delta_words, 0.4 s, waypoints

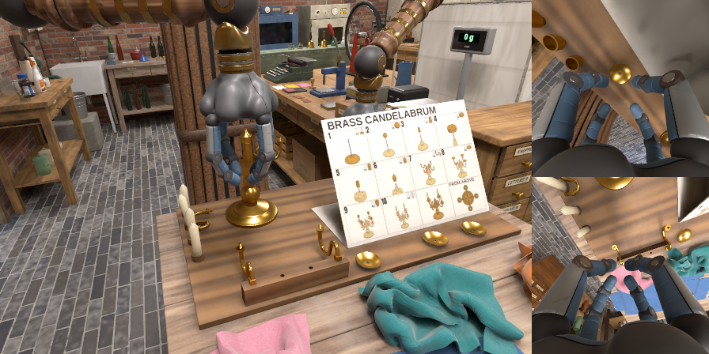R -50 267 568, 0 100 -3, 68 -2 -73, 27, tips 0 -23 179, 24 0 179, 0 24 179, -24 0 179. L 265 415 930, 0 100 0, 44 0 -90, 64, tips 0 41 179, 42 0 179, 0 -42 179, -41 0 179. Base. Camera 515, -2 44 90, 100 4 0

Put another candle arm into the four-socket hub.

R left 4 down 111 near 51 tipnear 2 ccw 20 tipleft 1 open 1i500500500m500500500r500500500 L right 0 open 1t500500500i501500499m500500500r500500500 B500500500
